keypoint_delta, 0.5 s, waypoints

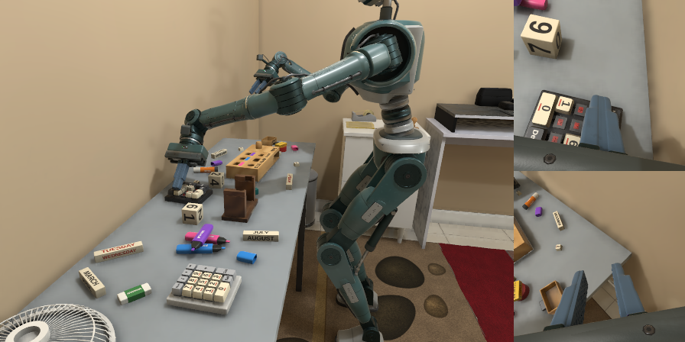R -10 218 1631, -56 64 -52, -68 0 74, 29. L -223 377 904, -21 71 -67, -96 0 30, 0. Base. Camera 426, 0 35 94, 100 0 0

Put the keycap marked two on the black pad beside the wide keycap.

R499500500 L488503503524499491525499497 B500500500
